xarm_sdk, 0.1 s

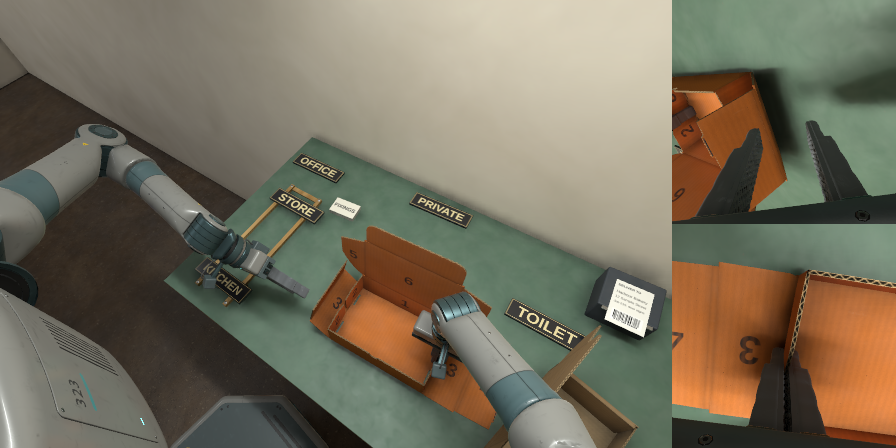R 581 -255 15, 0 0 -100, -23 97 0, 2. L 458 81 90, 34 -54 -77, -7 80 -59, 46. Base. Camera 287 -339 946, 35 46 -81, 71 -70 -9
right.set_servo_cartesian([581.0, -255.2, 15.0, -180.0, 0.1, -166.4])
right.set_gripper_position(16)
left.set_servo_cartesian([457.7, 80.5, 90.1, -142.5, 13.5, -164.7])
left.set_gripper_position(308)
base.move(0.0, 0.0, 0.0)

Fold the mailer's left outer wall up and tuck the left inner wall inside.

right.set_servo_cartesian([580.8, -255.7, 7.3, -180.0, -0.2, -166.6])
right.set_gripper_position(2)
left.set_servo_cartesian([458.6, 80.9, 80.9, -141.3, 13.3, -162.1])
